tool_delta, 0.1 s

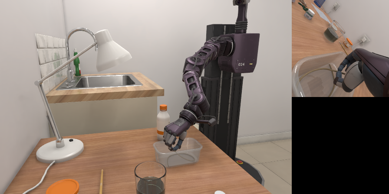R 85 352 632, -26 96 -11, -72 -27 -63, 0, tips 15 29 91, 16 42 91, 6 37 57, -9 35 51, -18 34 46. Camera 392, 0 24 97, 100 2 0

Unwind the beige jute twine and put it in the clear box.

R499501495500500500525t498482502i497524502m500500503r500500502l501499503
